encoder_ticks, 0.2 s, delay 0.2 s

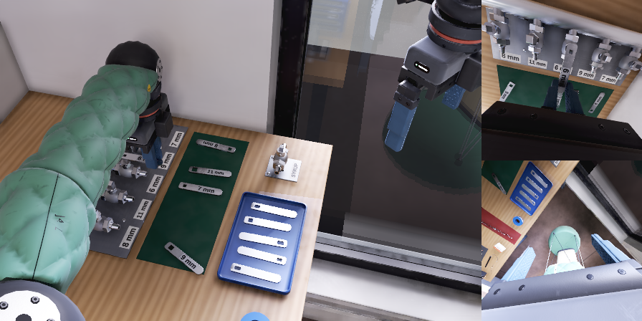R joints 138 39 -104 120 -50 89 -105, 537 -82 347, 0 0 -100, 0 -100 0, 110. L joints 113 24 -119 77 -64 77 80, 924 114 85, -2 -1 -100, 58 -81 0, 15. Torso joints 523. Camera 344 389 767, 51 -43 -74, -64 -76 0
3623,2496,869,3409,1484,3058,857,110,3330,2326,691,2927,1317,2921,2957,15,523

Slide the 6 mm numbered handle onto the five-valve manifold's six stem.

3624,2496,869,3409,1484,3058,857,110,3327,2325,690,2923,1315,2919,2954,0,523
